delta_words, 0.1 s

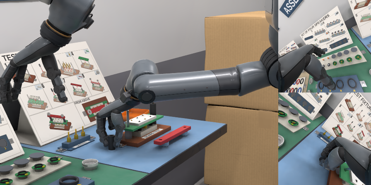R -89 396 1229, -1 100 0, -85 -1 53, 13, tips 16 30 124, 25 59 125, 6 60 125, -14 43 56. L -227 203 962, 0 100 0, 98 0 -22, 96, tips 17 13 122, 29 -106 123, 6 -107 125, -18 -107 121. Camera 419, -1 20 98, 100 3 0

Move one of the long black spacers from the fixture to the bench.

R right 0 open 2t500500500i500501500m500501500r500499500 L right 0 tipaway 0
